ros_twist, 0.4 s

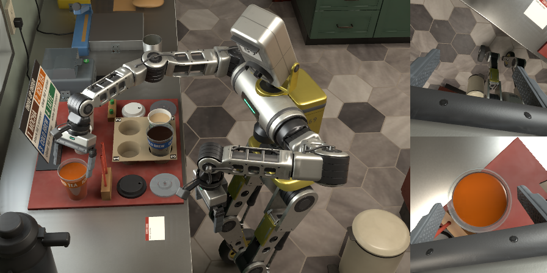R 675 -86 141, 31 27 -91, 65 -76 0, 110. L 394 314 251, 0 0 -100, 0 -100 0, 110. Base. Camera 813 1167 1461, -30 -65 -70, -92 40 3

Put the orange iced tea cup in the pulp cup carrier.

right_twist: {linear: {x: 0.013, y: 0.009, z: -0.036}, angular: {x: 0.00, y: 0.00, z: 0.00}}
right_gripper: {position: 0.110}
left_twist: {linear: {x: 0.000, y: 0.000, z: 0.000}, angular: {x: 0.00, y: 0.00, z: 0.00}}
left_gripper: {position: 0.110}
cmd_vel: {linear: {x: 0.000, y: 0.000}, angular: {z: 0.000}}
